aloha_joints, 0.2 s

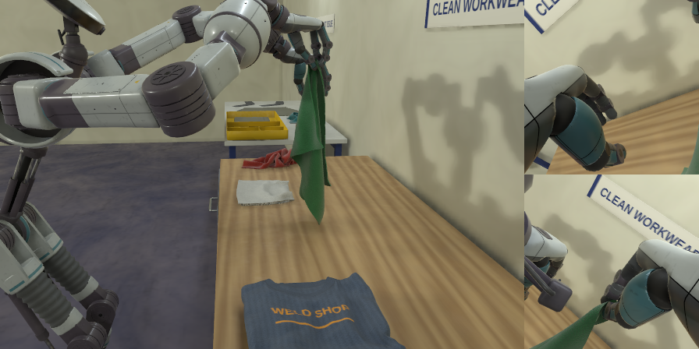R joints 117 39 -64 104 55 -71 46, 815 -42 1350, 40 15 -91, 85 30 42, 0, tips 21 48 154, 31 64 155, 6 63 154. L joints 145 35 -112 101 62 -73 85, 845 117 1241, 25 7 -97, -94 -23 -26, 43, tips 22 -26 153, 30 -89 155, 6 -89 154. Torso joints 466. Base. Camera 542 -1377 1417, 8 95 -29, 100 -9 0
[2.535, 0.607, -1.954, 1.760, 1.075, -1.275, 1.492, 0.36, 0.022, -0.026, 0.153, 0.030, -0.089, 0.155, 0.006, -0.089, 0.154, 2.047, 0.673, -1.122, 1.822, 0.964, -1.245, 0.802, 0.00, 0.021, 0.048, 0.154, 0.031, 0.064, 0.155, 0.006, 0.063, 0.154, 0.466, 0.000, 0.000, 0.000]

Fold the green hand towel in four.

[2.535, 0.607, -1.954, 1.760, 1.075, -1.275, 1.491, 0.36, 0.021, -0.026, 0.153, 0.030, -0.090, 0.155, 0.006, -0.089, 0.154, 2.047, 0.673, -1.122, 1.821, 0.965, -1.245, 0.802, 0.00, 0.025, 0.077, 0.142, 0.028, 0.043, 0.146, 0.006, 0.056, 0.150, 0.466, 0.000, 0.000, 0.000]
